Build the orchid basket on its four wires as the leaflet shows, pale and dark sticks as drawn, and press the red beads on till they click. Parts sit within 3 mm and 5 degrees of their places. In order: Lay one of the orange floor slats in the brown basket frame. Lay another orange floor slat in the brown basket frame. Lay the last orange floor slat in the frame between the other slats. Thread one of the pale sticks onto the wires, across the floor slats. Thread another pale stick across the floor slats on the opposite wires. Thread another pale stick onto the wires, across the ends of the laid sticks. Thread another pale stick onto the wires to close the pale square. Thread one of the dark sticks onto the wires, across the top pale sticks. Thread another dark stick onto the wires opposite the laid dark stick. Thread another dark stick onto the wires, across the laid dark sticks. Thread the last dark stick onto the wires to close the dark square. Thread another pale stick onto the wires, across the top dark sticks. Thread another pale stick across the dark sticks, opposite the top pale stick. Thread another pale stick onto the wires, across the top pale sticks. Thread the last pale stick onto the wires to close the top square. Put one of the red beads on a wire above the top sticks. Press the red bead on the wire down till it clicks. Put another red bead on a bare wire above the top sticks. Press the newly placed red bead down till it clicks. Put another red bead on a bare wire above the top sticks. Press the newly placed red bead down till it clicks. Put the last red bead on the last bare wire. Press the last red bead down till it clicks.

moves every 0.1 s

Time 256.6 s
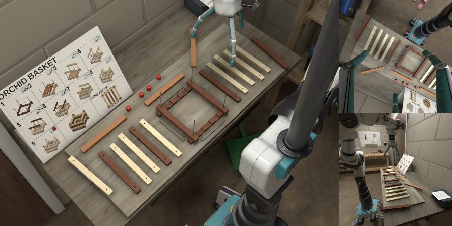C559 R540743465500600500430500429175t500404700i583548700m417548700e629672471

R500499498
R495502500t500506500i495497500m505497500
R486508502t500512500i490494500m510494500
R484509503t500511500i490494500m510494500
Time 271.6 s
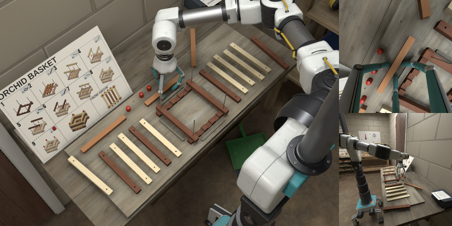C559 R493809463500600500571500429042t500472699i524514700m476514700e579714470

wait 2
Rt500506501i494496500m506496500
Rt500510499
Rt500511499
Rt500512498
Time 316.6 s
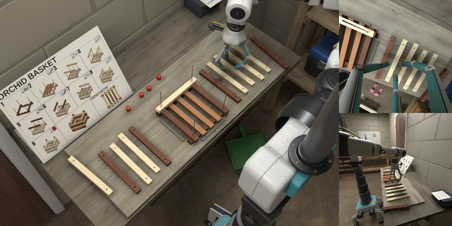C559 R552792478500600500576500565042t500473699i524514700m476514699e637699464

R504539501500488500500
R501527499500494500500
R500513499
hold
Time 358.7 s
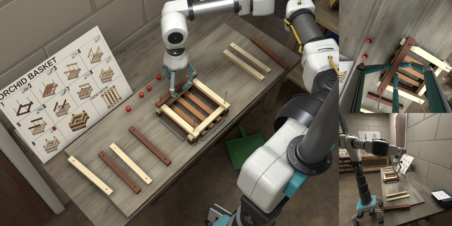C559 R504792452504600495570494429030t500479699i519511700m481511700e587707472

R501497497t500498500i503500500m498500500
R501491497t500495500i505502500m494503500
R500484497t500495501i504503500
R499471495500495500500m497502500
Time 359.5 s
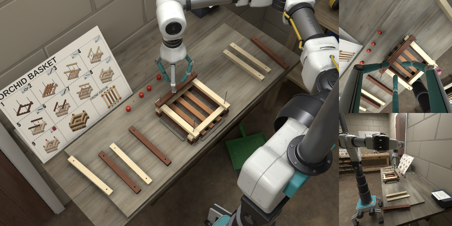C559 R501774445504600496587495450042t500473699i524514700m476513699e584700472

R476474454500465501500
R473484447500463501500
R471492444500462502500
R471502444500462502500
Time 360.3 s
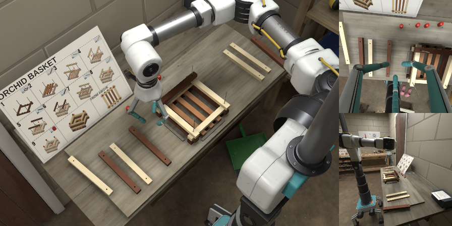C559 R482778411502600500592498540042t500473699i524514700m476513699e554701463

R489550475500465502500
R493551484500470502500
R496548490500477502500
R498537495500487501500
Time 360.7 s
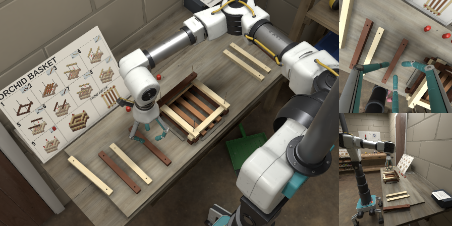C559 R479797405500600500572500569042t500473699i524514700m476513699e548709460

R499525497
R500513499
hold
hold
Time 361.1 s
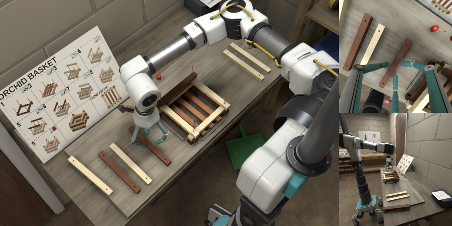C559 R479802405500600500571500571042t500473699i524514700m476513699e548713459

hold
R500499498
hold
hold
hold
R500500498
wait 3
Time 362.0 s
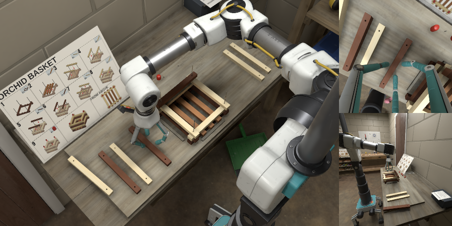C559 R479802405500600500571500571042t500473699i524514700m476513699e548713459

R502505498
R503512498
R503517499
R501516499
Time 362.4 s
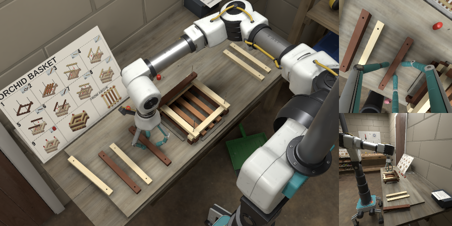C559 R480806405500600500571500571042t500473699i524514700m476513699e549715458

R500511499
R500505498
hold
hold
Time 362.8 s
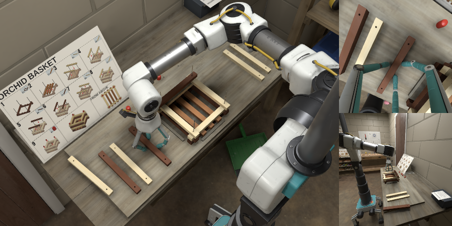C559 R480809405500600500571500571042t500473699i524514700m476513699e549716458

Rt500507501i493496500m506497500
Rt500511499
Rt500512498
Rt500513497m502499500
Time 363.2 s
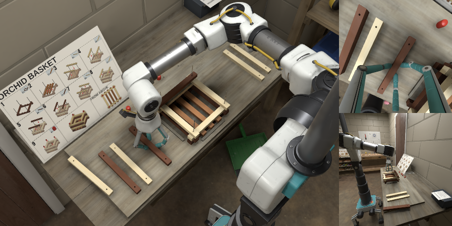C559 R480809405500600500571500571028t500482699i518512700m481512700e549716458

Rt500514496i498498499m503497500
Rt500514495i497496498m504494499
Rt500514495i497492498m505491499
Rt500514495i496488497m506487498
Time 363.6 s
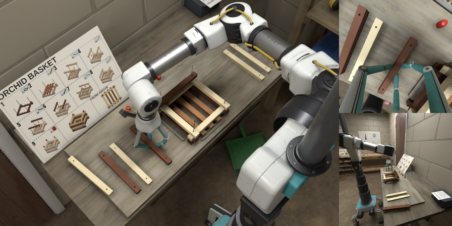C559 R480808405500600500571500571027t500486698i518514700m482514701e549716458

Ri495485497m507484497
Ri493485496
hold
hold
R500491499
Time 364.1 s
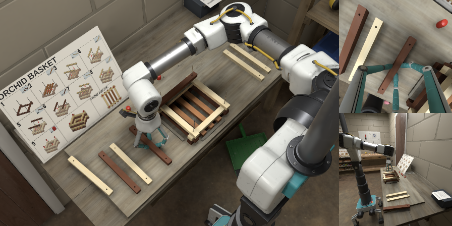C559 R480809405500600500571500571026t500484698i518511700m483512701e549716458

R500482499500501500500
R502467499500508500500
R506456500500516500500
R512446502500527500500
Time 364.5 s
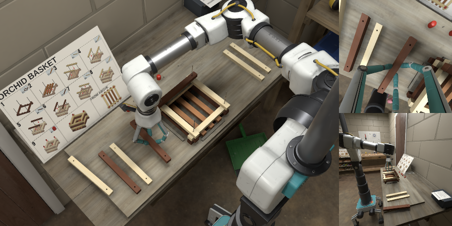C559 R481799405500600500577500564026t500484698i517511699m482511701e550712460

R519442504500535500500
R528443507500539500500
R538447509500540499500
R547456512500541499500
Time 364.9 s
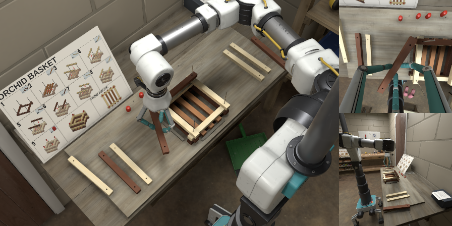C559 R490779408499600500597501524026t500484698i517511699m482511701e558703465

R553464514500541499500e549481517
R557473515500541499500e556484516
R560480515500541499500
R561486516500541499500
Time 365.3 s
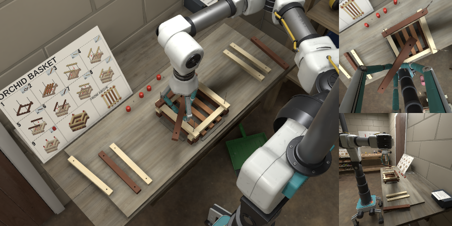C559 R510768414499600500596501473026t500484698i517511699m482511701e578697472

R560490515500539499500
R554497514500533499500
R545504511500526499500
R530511507500516499500
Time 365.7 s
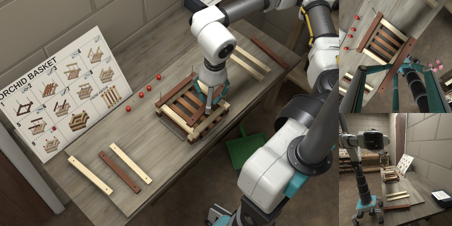C559 R530767420499600500576501435026t500484698i517511699m482511701e601697473

R517514503500509499500
R506510500
hold
R500500498
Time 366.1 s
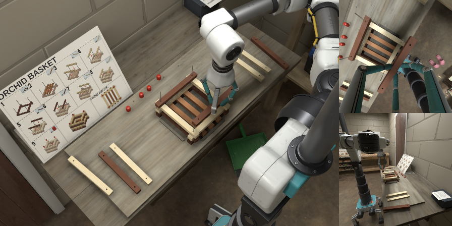C559 R535771421500600500571500429026t500484698i517511699m482511701e606699472

hold
hold
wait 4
R499499500
R497500502499500499500
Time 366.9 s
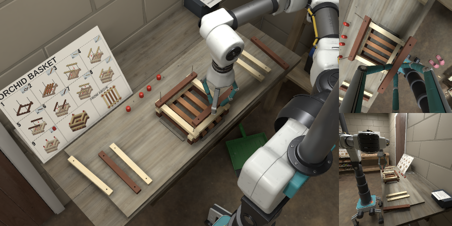C559 R535771421500600500571500429026t500484698i517511699m482511701e606699472

R495500503497499498500
R495501504496499498500
R495500504496499498500
R495500504497500498500
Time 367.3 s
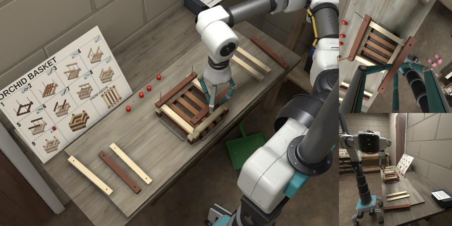C559 R533771423502600496571495430026t500484698i517511699m482511701e606699472

R495500504497500498500
R495501503
R497502501
R499503499
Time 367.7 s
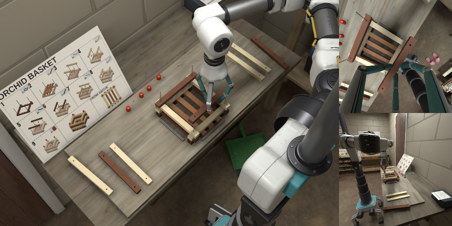C559 R532772424504600493571492430026t500484698i517511699m482511701e606700472

R500504498500500500500
R500505498
R500506499
R500506499
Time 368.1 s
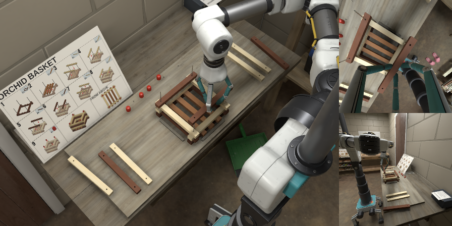C559 R532774424504600492571492430026t500484698i517511699m482511701e606701472

R500506499e504500499
R500505498e503499499
hold
hold
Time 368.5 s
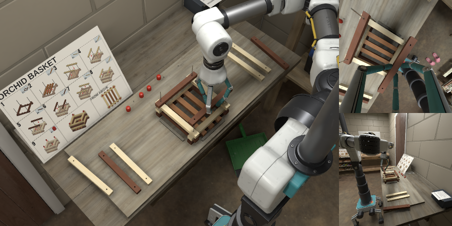C559 R532776424504600492571492430026t500484698i517511699m482511701e606701472

hold
R500504499
R500510499
R500521499
